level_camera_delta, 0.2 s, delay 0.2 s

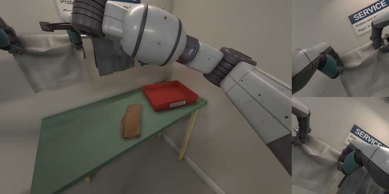R -295 62 512, -42 74 52, -42 -67 61, 1, tips 22 48 152, 30 69 154, 6 70 154. L -448 59 408, -25 73 64, 42 67 -61, 0, tips 21 -46 152, 30 -66 154, 6 -67 153. Base. Head -17 33. Camera 438, 0 54 84, 100 0 0

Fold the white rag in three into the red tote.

R500501501500500500499t500502499i500497499m500500499 L499501501500500500501t500499500i500501499m500497502 B500500500
